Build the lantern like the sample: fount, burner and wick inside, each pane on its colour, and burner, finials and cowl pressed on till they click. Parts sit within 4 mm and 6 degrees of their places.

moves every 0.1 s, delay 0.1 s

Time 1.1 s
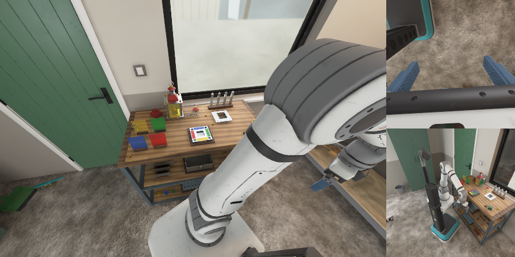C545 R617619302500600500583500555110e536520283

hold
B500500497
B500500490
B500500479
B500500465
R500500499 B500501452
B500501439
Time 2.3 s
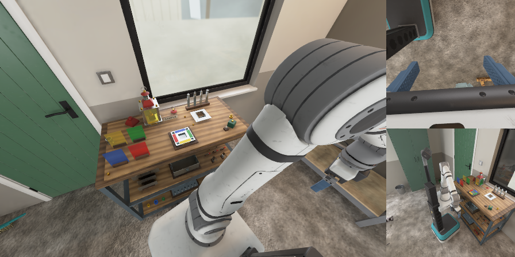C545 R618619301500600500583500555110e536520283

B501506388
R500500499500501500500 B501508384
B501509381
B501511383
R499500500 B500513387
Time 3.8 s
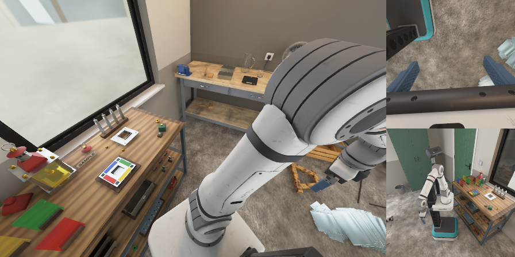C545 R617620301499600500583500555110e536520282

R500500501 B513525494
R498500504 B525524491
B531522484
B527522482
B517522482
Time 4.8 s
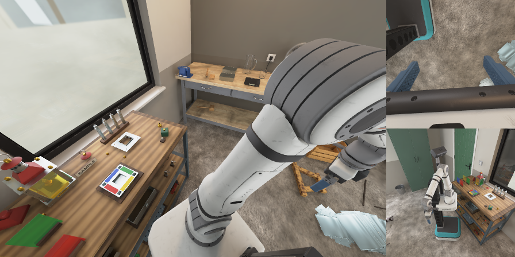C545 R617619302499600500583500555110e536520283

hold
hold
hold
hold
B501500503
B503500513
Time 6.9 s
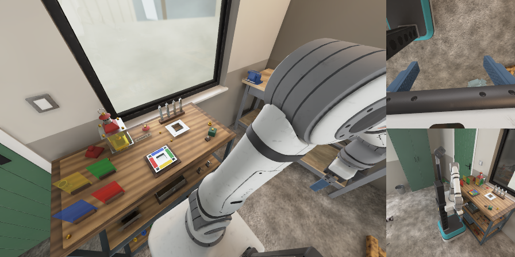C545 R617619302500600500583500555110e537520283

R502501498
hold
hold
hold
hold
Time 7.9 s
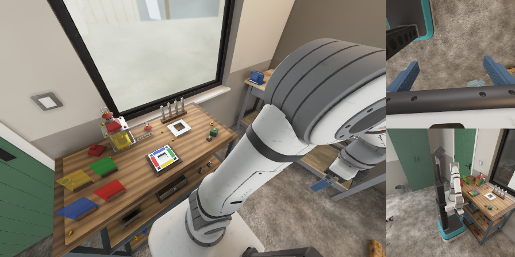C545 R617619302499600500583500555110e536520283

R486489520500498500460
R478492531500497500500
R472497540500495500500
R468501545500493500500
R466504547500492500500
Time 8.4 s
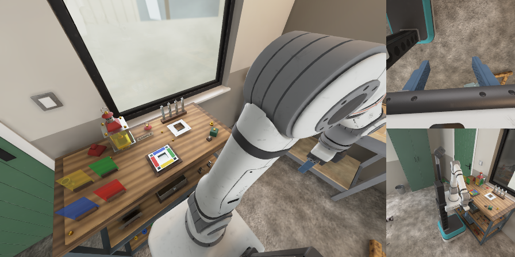C545 R606615317500600500580500560068e529518284

R466504548501493500500
R465504548501493501500
R466504548500493501500
R466505549500493500500
R466505549501493500500
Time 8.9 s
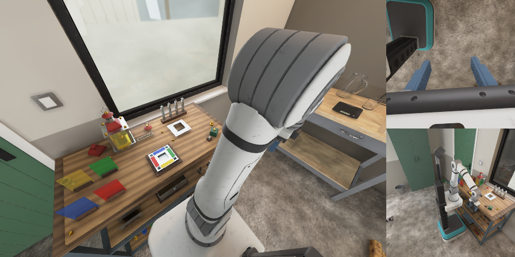C545 R588617342500600499571501571068e525518288

R466504548501492500500
R466504548501492501500
R466505549501493501500
R466505549501493500500
R466504549500493500500
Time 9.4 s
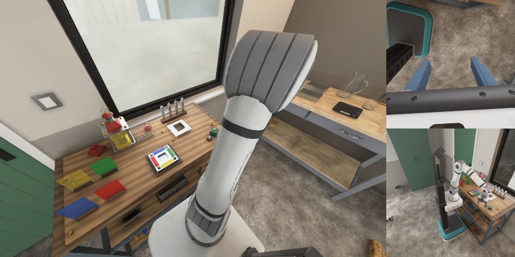C545 R569620368500600500560500580068e524519297

R466504548500493501500
R466505548501493501500
R466505549501493500500
R466504549501492500500
R466505548500493500500
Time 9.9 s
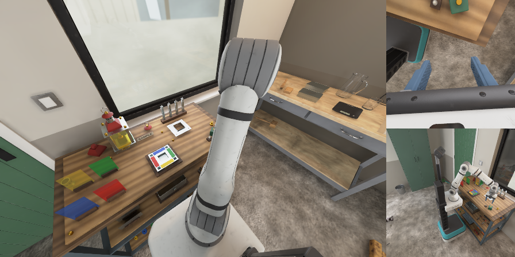C545 R550622394501600500549500587068e524524312

R469507544500494501500
R473509538501495501500
R481512528501496500500
R488512518
R494510509
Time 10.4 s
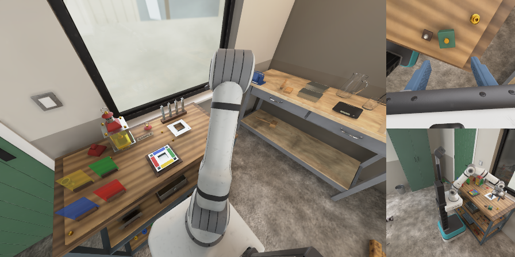C545 R536627413501600500541500591068e521531329

R498507503
R499504501
hold
hold
hold
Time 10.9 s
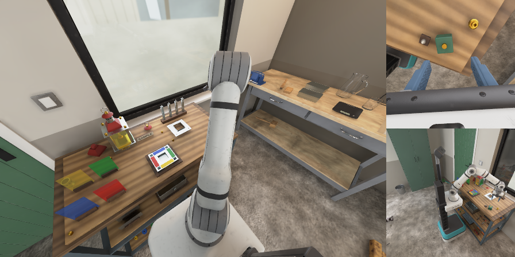C545 R535630415500600500541500591068e521533331

R500507498
R500515497
R500526495
R500534494500499500500
R500543493
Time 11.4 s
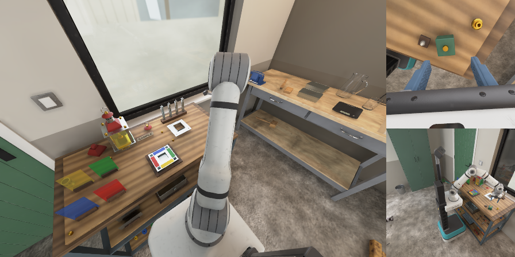C545 R535638413500600500540500591068e521534333

R500547492
R499544493
R499536495
R500528498
R500522499
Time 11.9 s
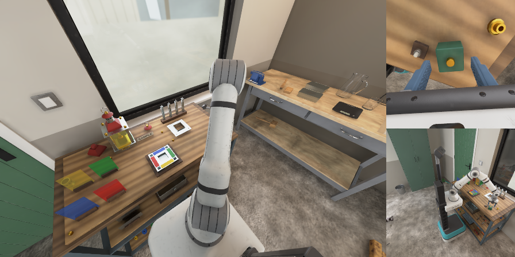C545 R535660410500600500540500592068e522540341

R500515500
R500508500500500500468
R500504500
R500502500
hold
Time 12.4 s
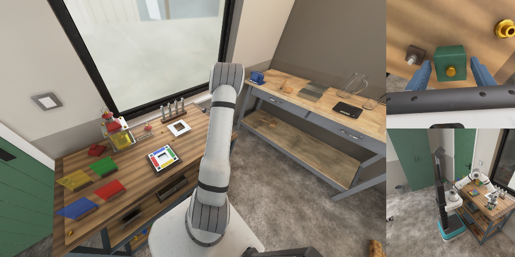C545 R535666410500600500540500592062e523543344

hold
hold
hold
hold
R500492500
R499482499500501500500
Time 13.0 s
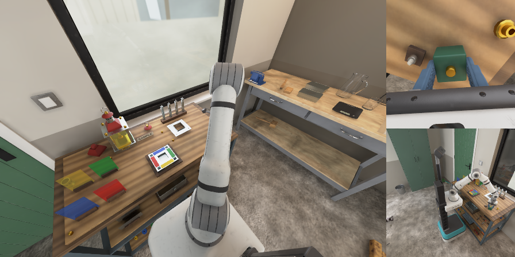C545 R535666410500600500540500592049e523544344

R495470496500503500500
R489462493500504500500
R478461486500506500500
R467465479500507500500
R458474474500508500500
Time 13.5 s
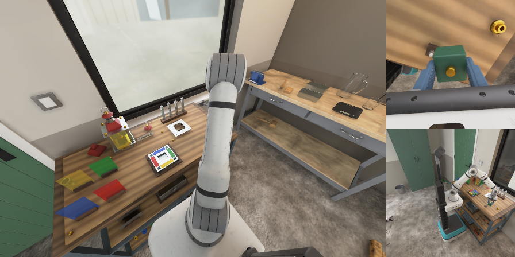C545 R528649406501600500547500588049e519535334

R453484471499508501500
R450494469499508501500
R450500469500508500500
R449503469500509500500
R449505469499509501500
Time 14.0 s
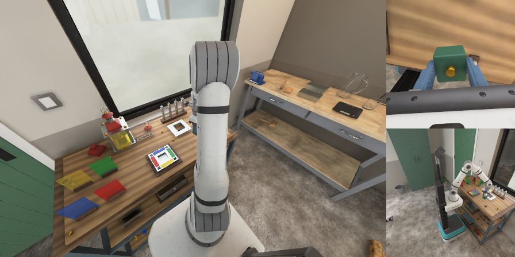C545 R502644390501600500560499580049e509526320

R450506469499508501500
R450506469500508501500
R449506469500508500500
R449506469499508500500
R450507469499508501500
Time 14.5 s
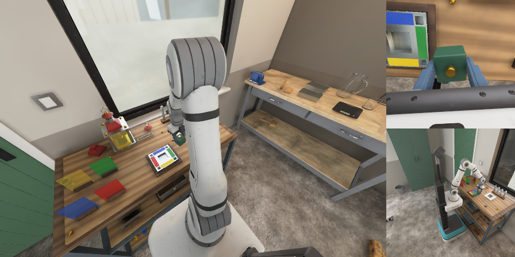C545 R475647373502600500572499570049e499523311

R452508470500508501500
R458510474500507501500
R466513480499505501500
R478514487499503501500
R489513494
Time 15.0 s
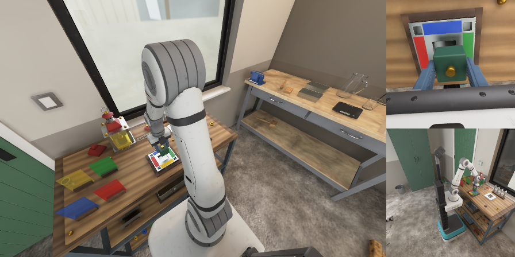C545 R454652359501600499580500561049e490524308

R496510497
R499507500
hold
hold
hold
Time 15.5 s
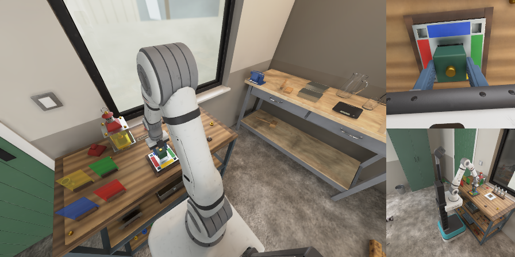C545 R452656358500600499580500560049e486526311

R501505499
R503510498
R502510498
R501506499
R500505499
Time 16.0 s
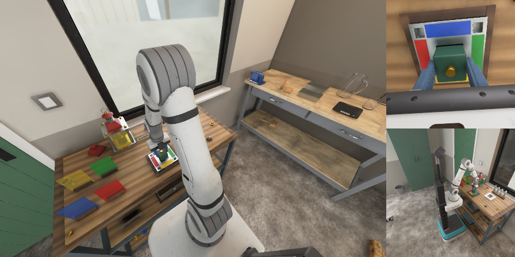C545 R452660357500600499580500560049e485527313

R500505500
R500507500
R501508500
R501508500
R500507500
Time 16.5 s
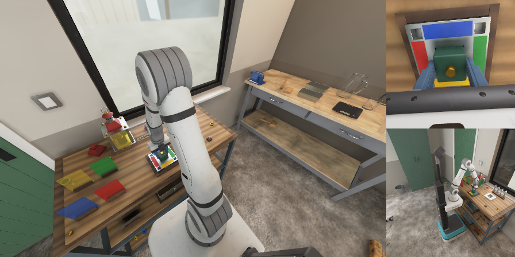C545 R453663357500600499580500560049e484528315

R500506500
R500504500
hold
hold
R500500500500500500513
hold
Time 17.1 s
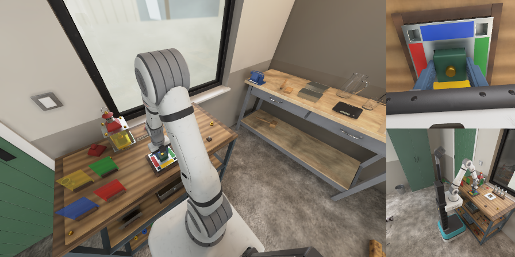C545 R453666357500600499580500560049e482529317

hold
hold
hold
hold
R500495500
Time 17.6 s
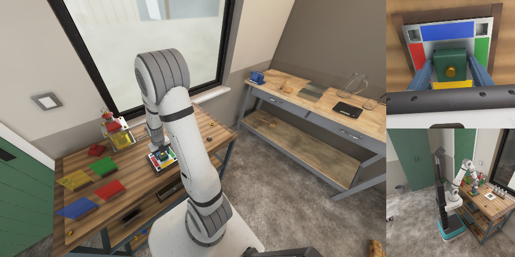C545 R453666357500600499580500560062e482529317

R500487500
R502479502
R507473506
R517476515
R528486527
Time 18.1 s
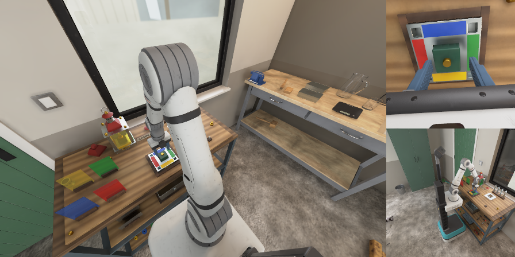C545 R455656359500600499580500560062e487526312

R537495537500501499472
R543500542
R546502543
R546502543
R546503543
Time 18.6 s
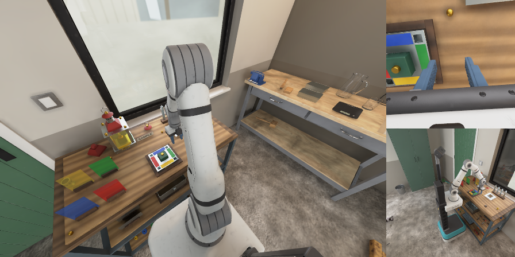C545 R476654380500600499580500559043e495527319

R546503544501500500500
R546503544
R546503544
R545503544
R545503544
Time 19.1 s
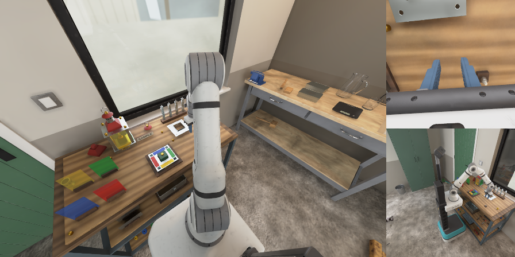C545 R500655404500600499580501559034e505534334

R546503543
R546503543
R544504542
R541506540
R534508533
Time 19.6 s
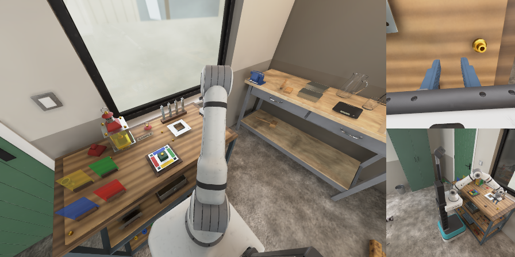C545 R524657427500600499580501560034e517546348

R524511523
R514512513
R506510506
R502506503
hold
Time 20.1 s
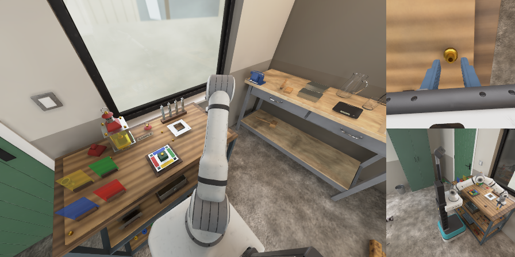C545 R534663436500600499580500560034e522557357

hold
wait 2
R499504499
R499509499
R499511500
R500511500
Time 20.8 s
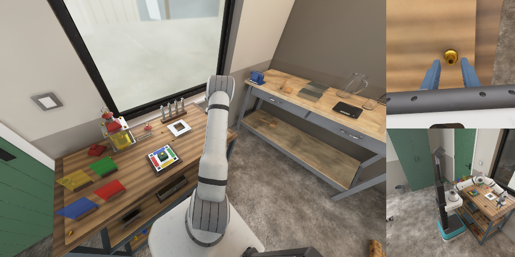C545 R533665436500600500580500560034e523558358

R500509500
R500506500500500500466
R500503500
R500502500
hold
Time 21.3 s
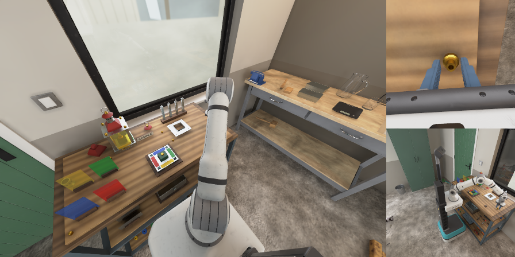C545 R533669436500600500580500560030e523560359

hold
hold
hold
hold
R498492498
R494484494
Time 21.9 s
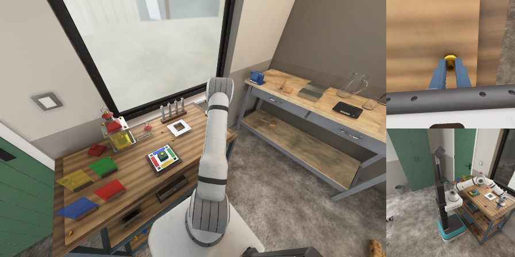C545 R533669436500600500580500560015e523560359

R484481484
R474482474
R465485466
R459488461
R457490458
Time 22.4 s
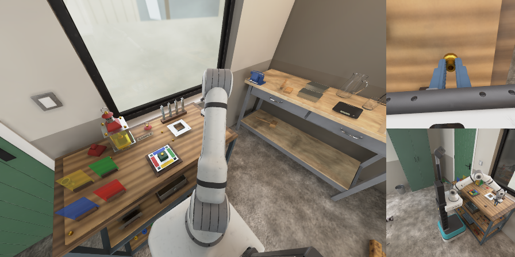C545 R523661426500600500580500559015e517549350

R457491458
R457491458
R456491458
R456491458
R457491459
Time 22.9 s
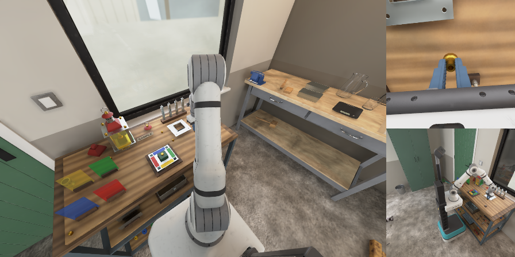C545 R499656403501600500580499559015e506535335

R457491459
R456491458
R456491458
R457492459
R457492459
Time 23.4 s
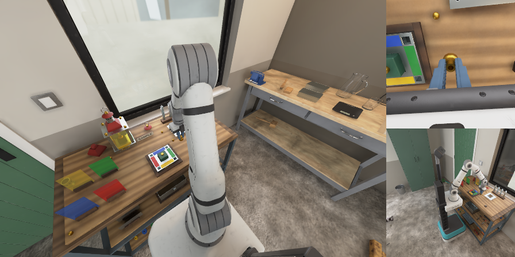C545 R476651380501600500580499559015e497527319

R457493460
R461496464
R468502470
R479507481
R488510490
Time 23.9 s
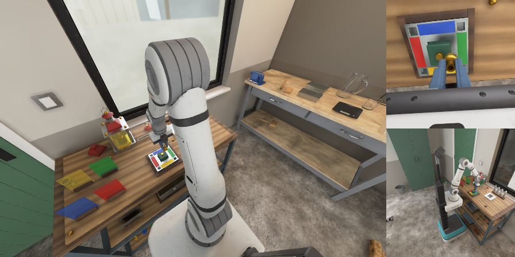C545 R456649360501600500580499559015e491523307

R495509496
R498506499
R500503500
hold
hold
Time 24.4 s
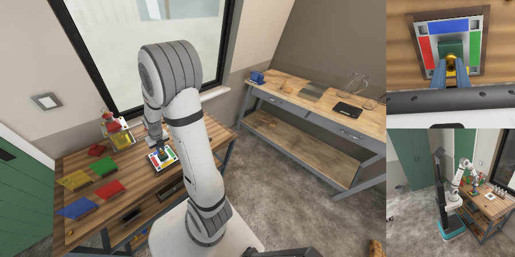C545 R452653357501600500580500559015e488524308

hold
R501502500499500500500
R501504501
R500505501
R500504500
R500504499
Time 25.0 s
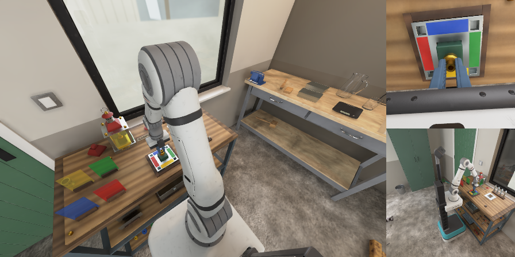C545 R453655357501600499580500559015e487525310

R500504500
R500504500
R500503500
hold
hold
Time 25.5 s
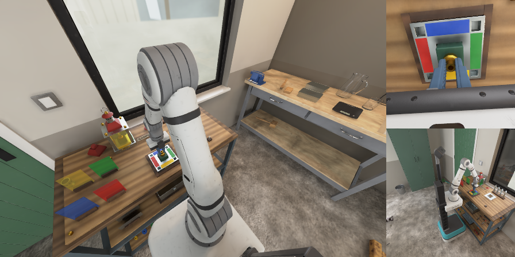C545 R453657357501600499580500559015e486526311

R500504500
R500507500
R500511500
R500515500
R501517499
R500518500
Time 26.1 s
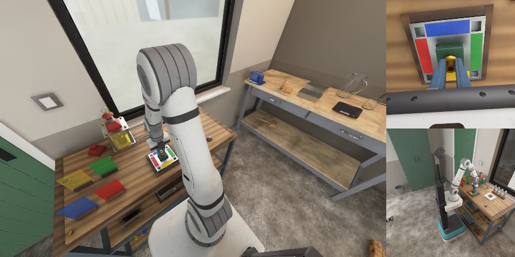C545 R452658358500600499580500559014e485526313

hold
R499501502
hold
hold
hold
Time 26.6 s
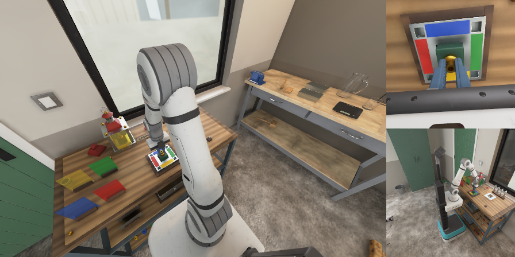C545 R452658357501600498580500559014e486526312

hold
hold
R500504500
R500507500
hold
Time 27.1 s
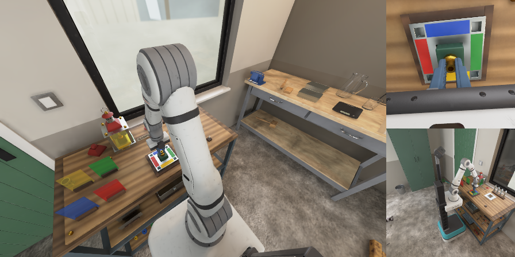C545 R452658358500600499580500559014e486526312

hold
R499510501
R499512501
R499513501
hold
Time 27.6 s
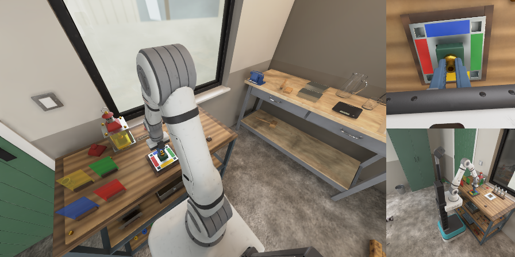C545 R452658358500600499580500559014e485526313

hold
R499516501
R499518501
hold
R498501502
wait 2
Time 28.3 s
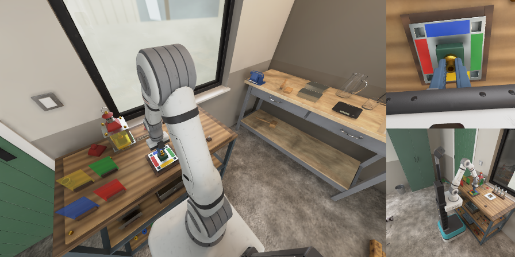C545 R452658358501600499580500559014e485526312

hold
hold
R499499502
R499497502
hold
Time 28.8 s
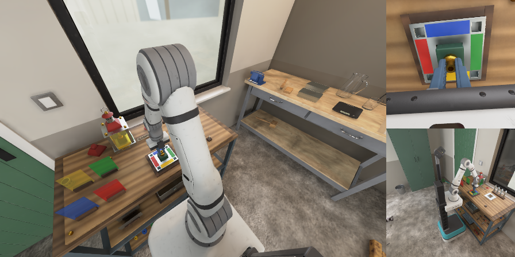C545 R452658358501600498580500559014e486526312

hold
hold
R499498501501500501514
hold
R499499501
hold
